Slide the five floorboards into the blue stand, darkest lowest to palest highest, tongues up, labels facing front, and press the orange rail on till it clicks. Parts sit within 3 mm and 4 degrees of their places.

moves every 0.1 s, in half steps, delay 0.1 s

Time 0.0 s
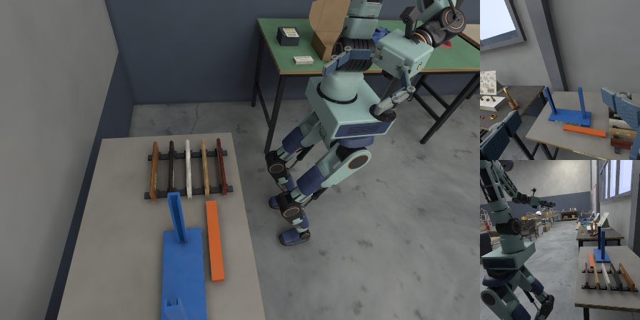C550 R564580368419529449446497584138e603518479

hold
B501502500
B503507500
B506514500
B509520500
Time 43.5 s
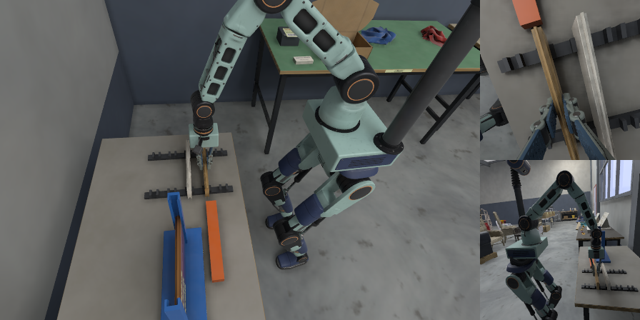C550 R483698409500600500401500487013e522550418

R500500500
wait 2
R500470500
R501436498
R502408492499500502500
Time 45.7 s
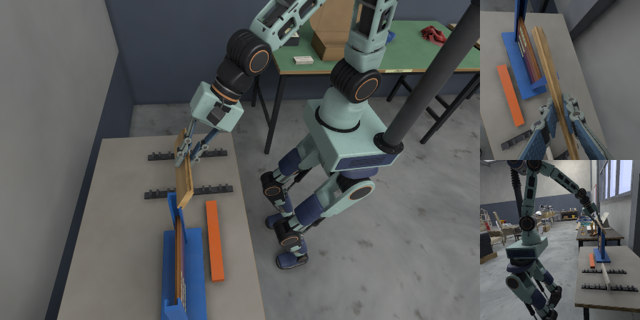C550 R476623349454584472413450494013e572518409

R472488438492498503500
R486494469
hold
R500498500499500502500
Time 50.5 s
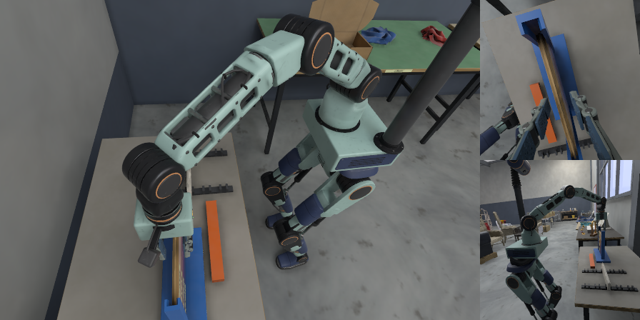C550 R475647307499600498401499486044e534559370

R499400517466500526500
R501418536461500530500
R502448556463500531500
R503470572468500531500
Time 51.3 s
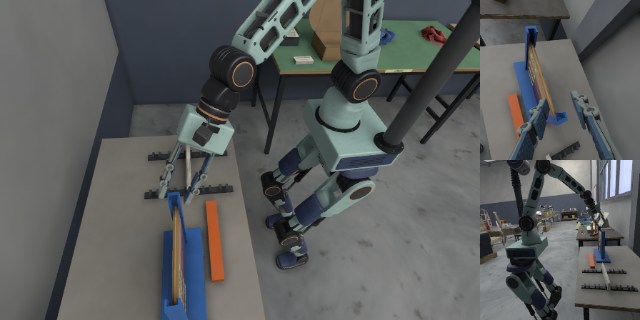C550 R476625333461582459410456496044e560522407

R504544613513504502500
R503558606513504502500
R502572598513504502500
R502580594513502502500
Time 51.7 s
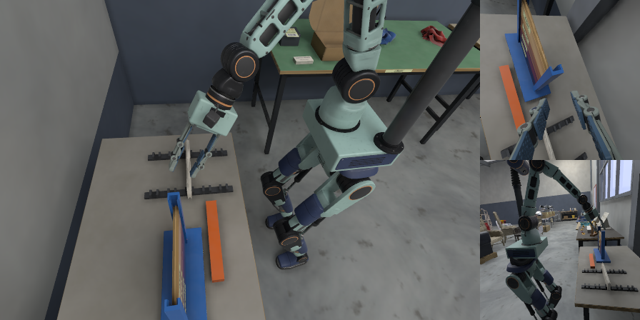C550 R476635357457584466412453495044e565519415

R502584594513502502500
R503582592513504502500
R503584592516506503500
R500584593520506505500
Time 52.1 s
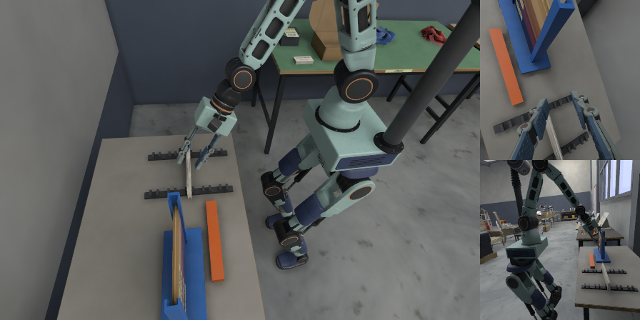C550 R476653377455586475413452493044e557522419

R501582591522506506500
R502576589520506505500e451532468
R501566576516506503500
R500550555511504501500
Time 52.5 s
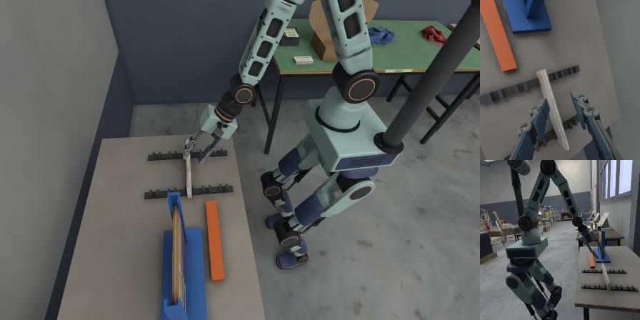C550 R477671397451586488414450489044e546528415

R500524529506502501500
R499506511
R500500500
hold
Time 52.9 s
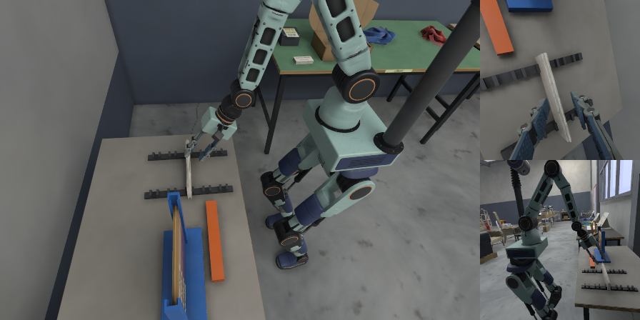C550 R477675402450586492414450489044e540532414

hold
hold
R486508507501500489500
R473516514504500478500
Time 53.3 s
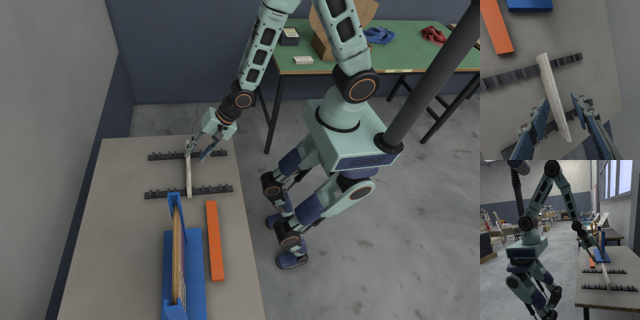C550 R476676402451587492414451489044e540532414

R467522518506500465500
R471524515506500454500
R475530515507500448500
R480540510506500450500
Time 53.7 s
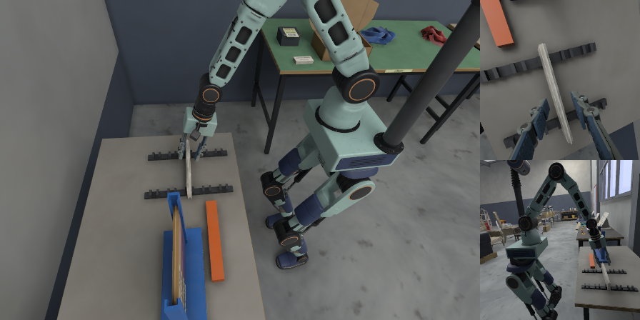C550 R469681406478598496403478487044e534537414

R490556506505500467500
R498566504503500484500
R502558501500500496500
R501546498500500500460
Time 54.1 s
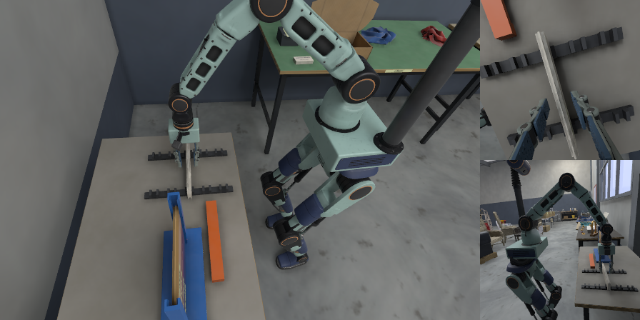C550 R467693407501600500401501487044e521552412

R500526500500500500460
R500506500499500502460
R500498500499500502461
hold
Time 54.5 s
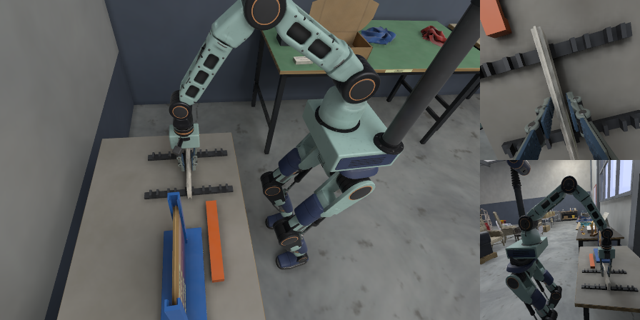C550 R468698407500600499401500487020e518556412

hold
R500500500
hold
hold
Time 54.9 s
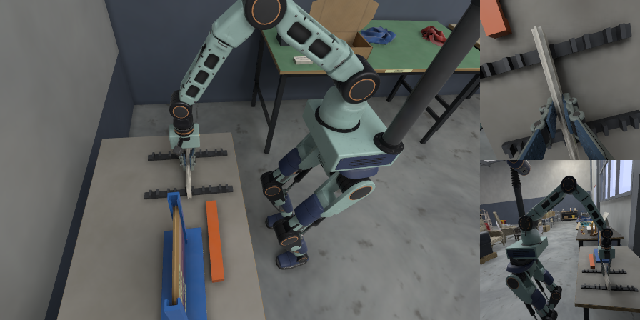C550 R467698407500600499401500486013e518556412

hold
R500470500
R501436498
R502404492501498503500e546440502
R501392480504492506500e559430497
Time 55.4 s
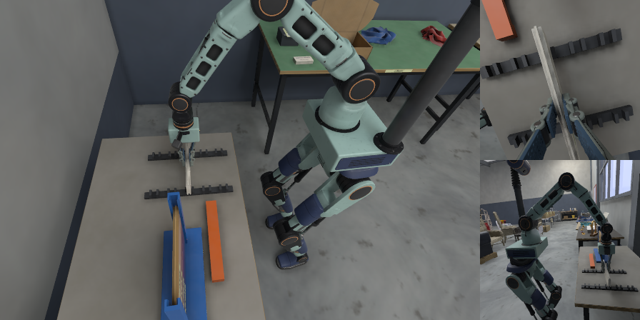C550 R468688407500600499401499486013e521551412

R499392469507474519500e575424482
R501412461512456530500e583430471
R499430460515446534500
R497444459518442531500
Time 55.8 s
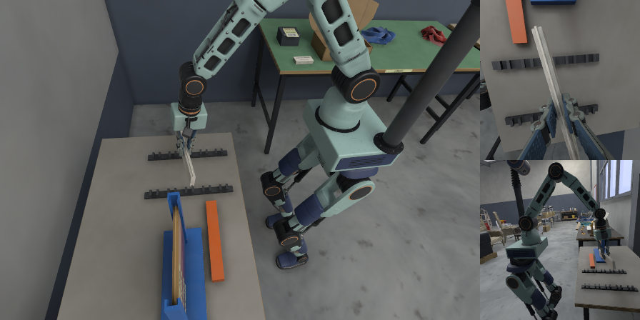C550 R468667400482598503409484462013e537535409

R497456459521440526500
R499462460524438525500
R500464462525440523500
R499462460527440522500
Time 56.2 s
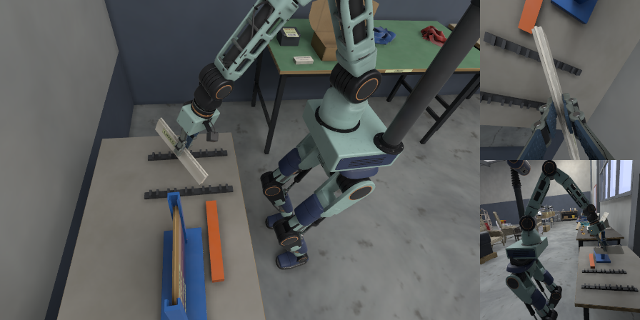C550 R467658391460591505440478423013e550528402

R499462460530440516500
R499462460532440513500
R499462460532440507500
R501462456532440502500
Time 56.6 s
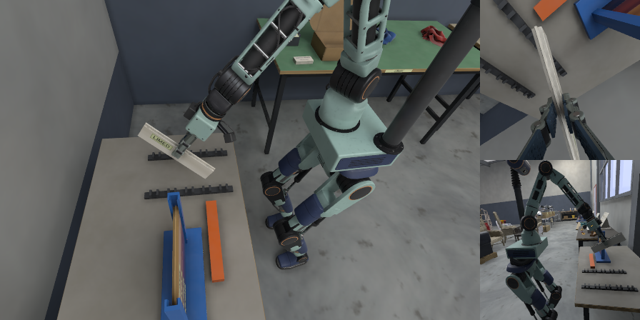C550 R468649382447585503484493401013e560525395

R500464458533442500500
R501464456533440500500
R502464454532438502500
R502466454532438502500
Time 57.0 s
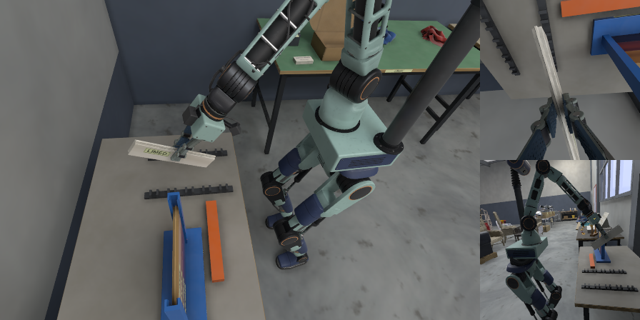C550 R468641373446584500529518406013e563522400

R503468453530438501500
R501468452530438503500
R503468453529440505500
R504468451529438505500
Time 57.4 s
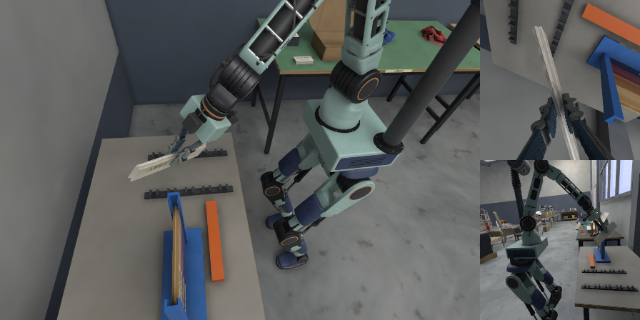C550 R468634362446584494567539436013e564521404

R502470450526440506500
R502470444523438507500
R505464429523440509500
R504458418517444510500
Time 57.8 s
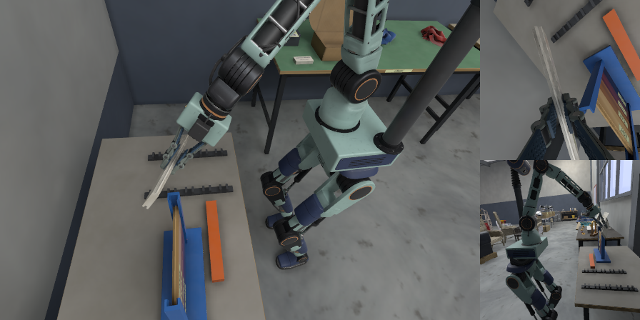C550 R469627350447583485584551482013e564521406

R505464425507462508500
R505472438500478504500
R504486464
R501496489
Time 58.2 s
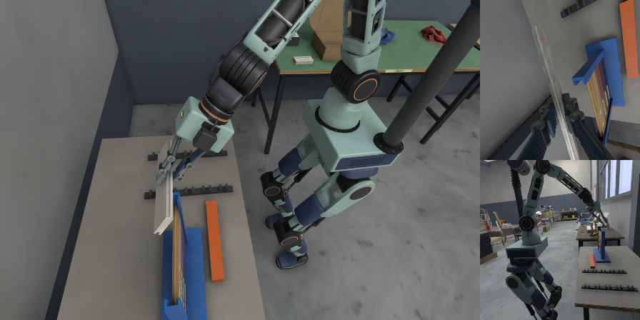C550 R470620335448582476583555506013e562521406

hold
hold
R503502479505500494500
R505502456509500486500
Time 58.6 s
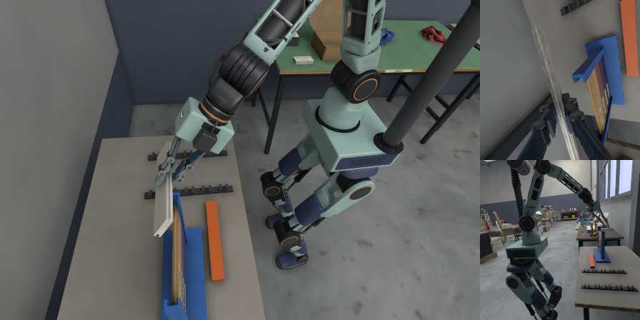C550 R470620334448582476583555506013e562521406

R506504441515500474500
R508504442520502463500
R510504441522500458500
R510506443522500459500
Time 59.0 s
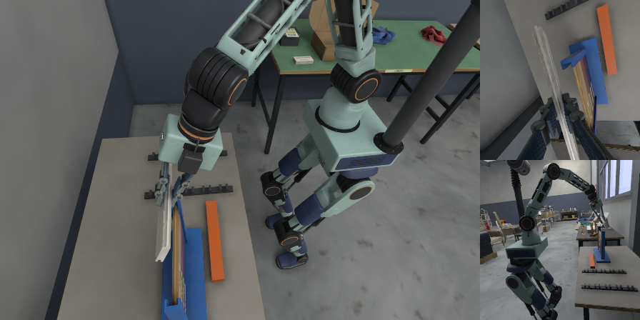C550 R472621322468594488594533511013e550529398

R509506449517502464500
R508506455515502469500
R507508461514500476500
R505522471510500485500
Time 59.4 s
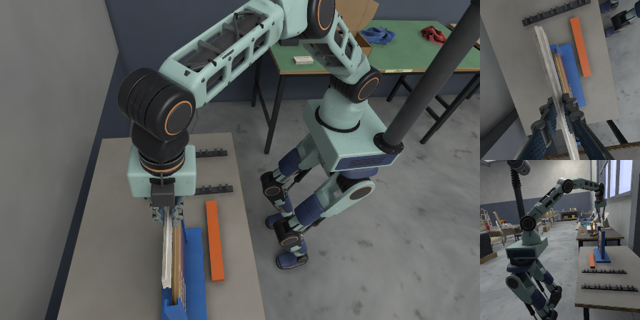C550 R474622311495600502599505513013e534549381

R501532483
R501528494501500498500
R499522497
R499516497
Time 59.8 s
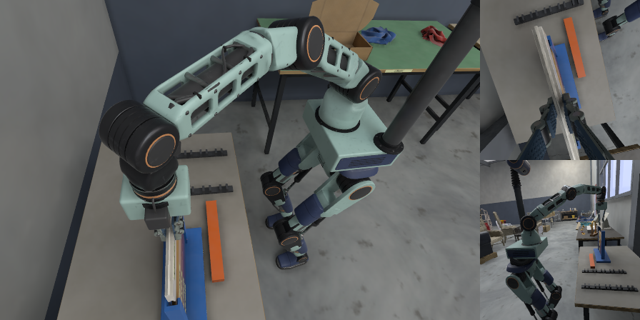C550 R475628308500600505599499513013e531560373

R501508498
R501502494
R500502491
R501504494497500501500
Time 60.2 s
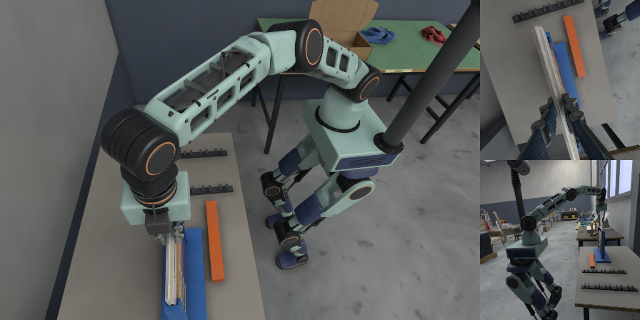C550 R475630307500600505599499514013e530561372

R500506500496502500500
R500508500494502499500
R499514502494500499500
R499522502496500500500
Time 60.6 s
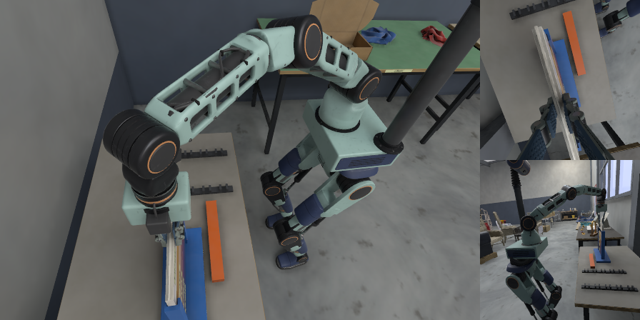C550 R475632307500600502599500514013e530560374

R498532504
R498540504498500499500
R499542502
R500532500
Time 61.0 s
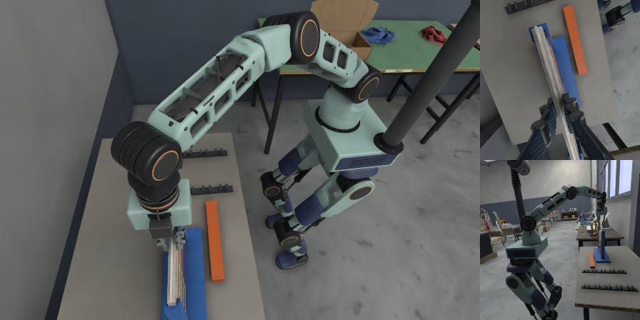C550 R475640307501600500599499514013e529559376

R500518500
R499506502
hold
R500502500
hold
R500502500500500500517
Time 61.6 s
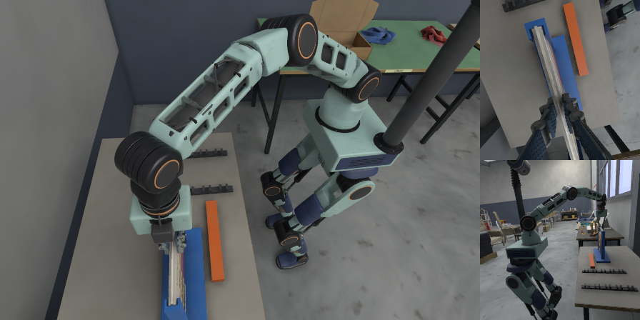C550 R475643307501600500599499514013e528561376

hold
hold
R500500500
hold
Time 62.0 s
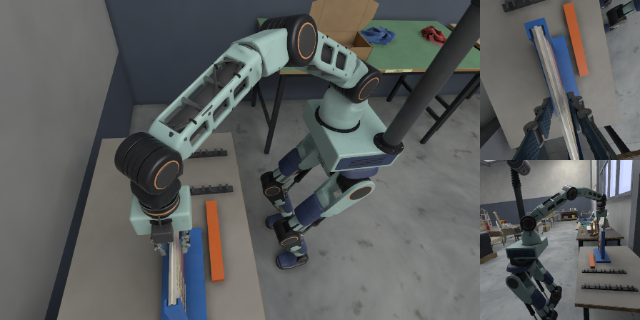C550 R475643308501600500599499514030e528561376

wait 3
R500468500500500500515
R503436504497500501500
R516422518488500506500e519430553
R528430535480500510500
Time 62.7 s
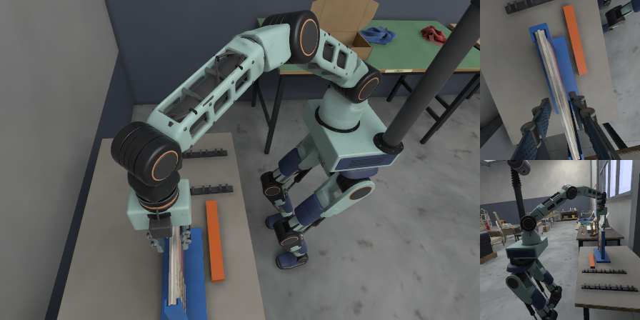C550 R475637308500600499599500514043e529558377

R535460548473500516500
R540492550468500516500
R540516550468500516500
R540528555467500518500
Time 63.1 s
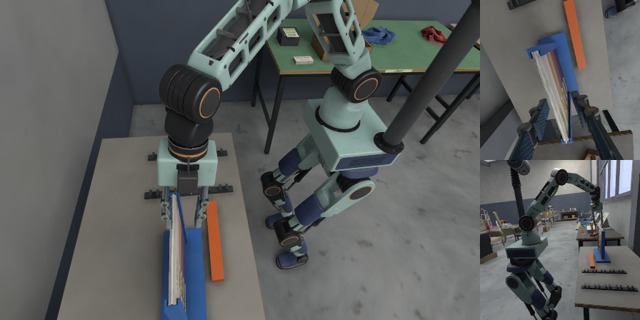C550 R482627317489597480598513512045e540535399

R539540554467500518500
R534554554470500517500
R528574553481500513500
R527594555
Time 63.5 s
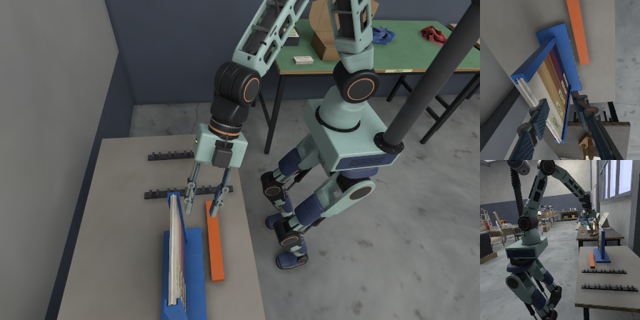C550 R490636328476587457595529507045e552525415

R525604554497498496500
R523610555499496488500
R515610556495494478500
R507604554490490466500
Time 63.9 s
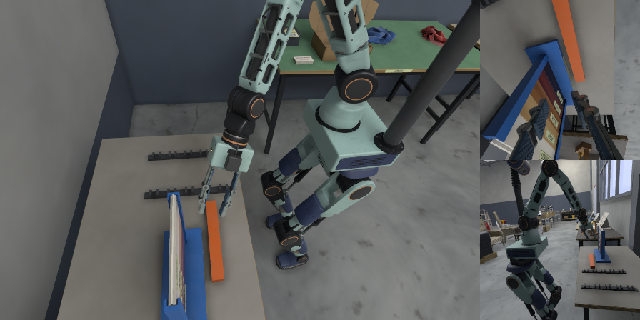C550 R495658341477585453595529506045e542531421

R495598557485490462500
R489590557485490466500
R488580549491492478500
R486564540495496487500
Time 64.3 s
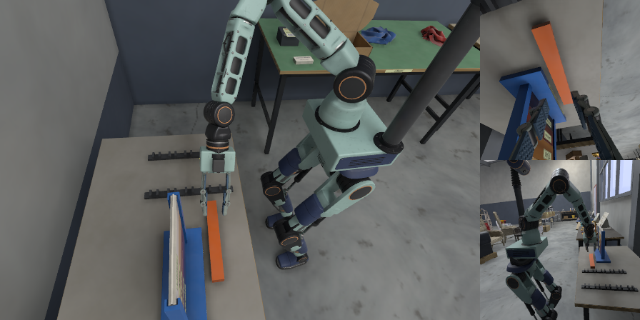C550 R495679353502583444599505512045e521559448

R491540524
hold
hold
hold
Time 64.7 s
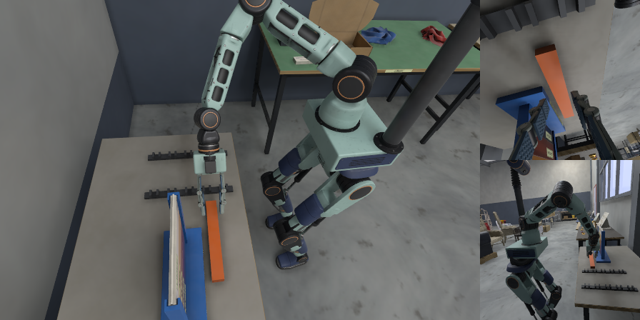C550 R493689358509581442599499514045e517571455

R501514474
R504530449
R507548439
R508556446
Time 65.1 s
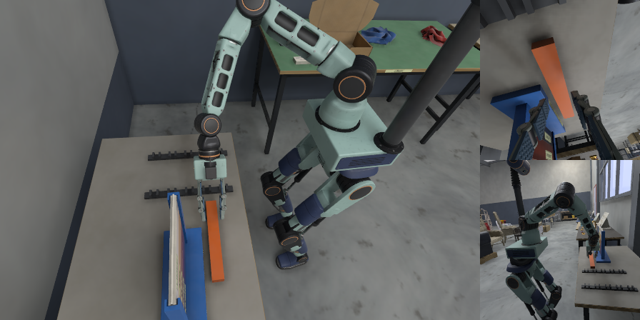C550 R493692353508581443599499514045e514573450

R506550459
R504536473
R502518487
hold
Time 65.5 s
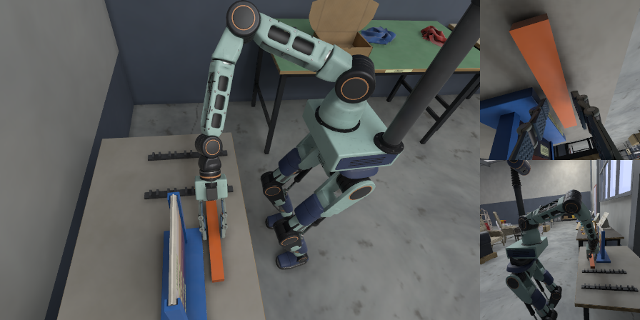C550 R494702343508581443599499514045e509581440

R500500500
R500500500500500500460
R500500500500500500460
R500500500500500500460
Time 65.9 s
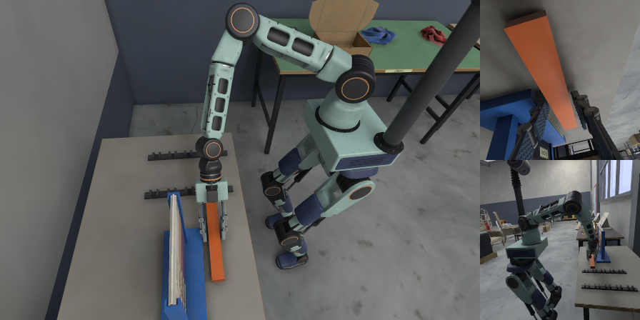C550 R495703343508581443599499514045e508581439

R500500500500500500460
hold
hold
hold
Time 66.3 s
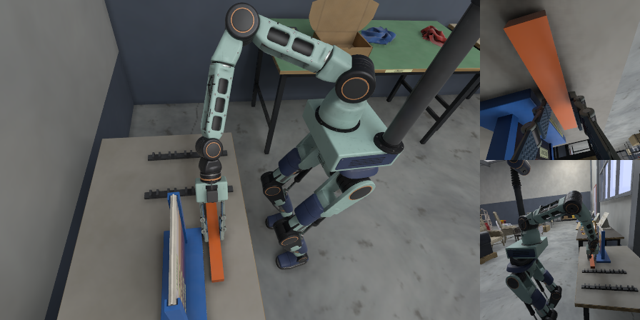C550 R495703343508581443599499514035e508581439

hold
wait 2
R500470500
R498438499
R498408495
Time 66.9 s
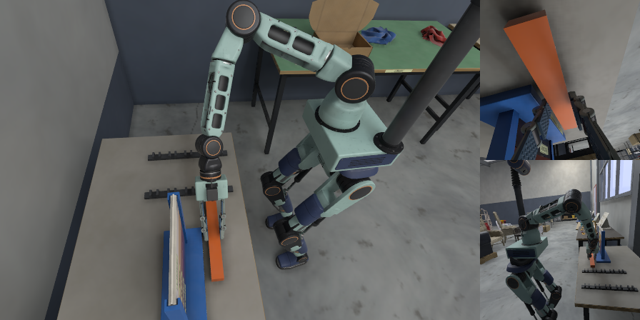C550 R494699343508581443599500513035e509579440

R496392489500500500500
R495386482
R493386477
R491386476
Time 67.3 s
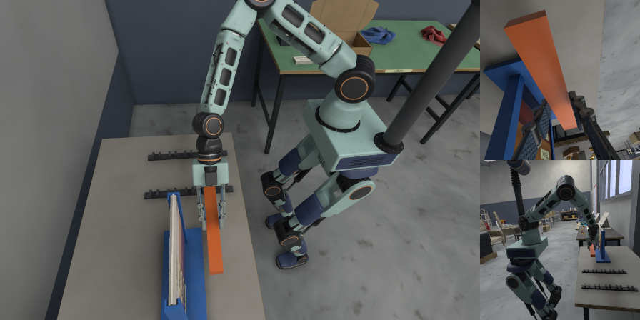C550 R494675340507582443599500513035e516563440

R490386475498500504500
R490388471497500507500
R490390466495500511500
R483394456496498514500
